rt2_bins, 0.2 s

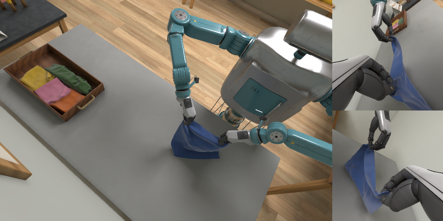R 461 -233 1032, 4 7 -100, 57 82 8, 0, tips 15 42 122, 21 55 124, 4 54 123. L 436 -26 1024, 4 -7 -100, -55 83 -9, 0, tips 16 -43 122, 20 -57 124, 4 -58 124. Base. Camera 870 -165 1792, -45 -19 -87, -58 80 12

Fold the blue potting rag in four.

0 129 139 143 128 128 127 255 128 128 128 128 128 128 128 128 128 133 140 144 130 128 127 255 128 128 128 128 128 128 128 128 128 128 128 128
